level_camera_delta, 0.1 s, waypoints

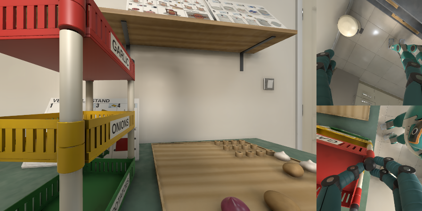R -104 -155 141, 0 100 1, 31 0 -95, 11, tips 0 -16 145, 12 16 147, -12 8 144. L -496 -28 -295, 0 100 0, 81 0 59, 126, tips 0 75 145, 12 -74 147, -12 -74 147. Base. Head -36 0. Camera 1088, 0 0 100, 100 0 0

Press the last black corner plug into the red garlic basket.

R500505500500500500489t500499500i500501500m500501500 L500501500500500500500 B500500500
